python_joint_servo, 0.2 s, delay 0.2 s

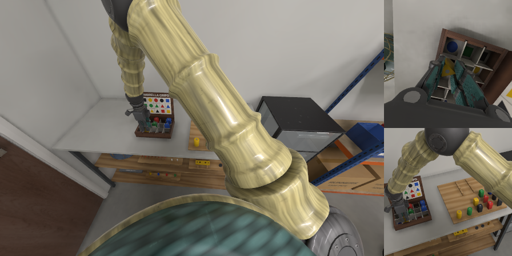R joints 131 -16 9 92 6 -38 132, 782 2 71, 0 0 -100, 88 -47 0, 24. Torso joints 612. Base. Head -24 46. Camera 124 -33 662, 64 -28 -72, -41 -91 0
arm.servo_j([2.288, -0.276, 0.154, 1.604, 0.097, -0.656, 2.296])
arm.gripper.move(0.024)
torso.move(0.612)
base.move(0.000, 0.000, 0.000)
head.move(-0.418, 0.799)

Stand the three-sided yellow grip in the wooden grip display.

arm.servo_j([2.288, -0.276, 0.154, 1.605, 0.098, -0.652, 2.296])
arm.gripper.move(0.034)
